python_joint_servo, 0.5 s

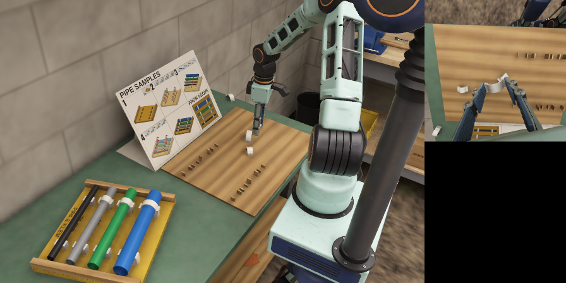R joints 70 40 29 107 -29 41 -37, 355 -354 119, 1 -1 -100, -21 98 -1, 50. Torso joints 431. Base. Camera -70 749 943, 38 -69 -61, -87 -50 2
arm.servo_j([1.227, 0.694, 0.511, 1.861, -0.501, 0.709, -0.642])
arm.gripper.move(0.050)
torso.move(0.431)
base.move(0.000, 0.000, 0.000)

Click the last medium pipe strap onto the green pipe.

arm.servo_j([1.071, 0.605, 0.588, 2.063, -0.553, 0.631, -0.635])
arm.gripper.move(0.041)
